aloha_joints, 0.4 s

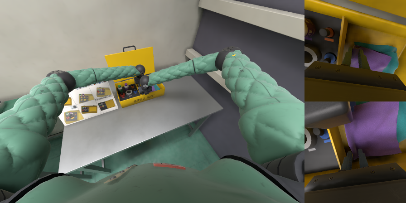R joints 84 24 -115 97 -116 56 -113, 776 5 45, 25 8 -97, 29 -96 0, 20. L joints 74 23 -98 79 -112 72 79, 885 38 50, 15 4 -99, 29 -96 0, 20. Torso joints 804. Base. Head -5 52. Camera 143 -7 755, 61 -6 -79, -9 -100 0
[1.296, 0.399, -1.703, 1.378, -1.952, 1.248, 1.371, 0.18, 1.465, 0.422, -2.012, 1.693, -2.024, 0.984, -1.964, 0.18, 0.804, 0.000, 0.000, 0.000, -0.090, 0.905]

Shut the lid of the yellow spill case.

[1.353, 0.432, -1.673, 1.465, -1.917, 1.323, 1.396, 0.18, 1.537, 0.461, -1.983, 1.785, -1.960, 1.051, -1.966, 0.18, 0.804, 0.000, 0.000, 0.000, -0.090, 0.904]
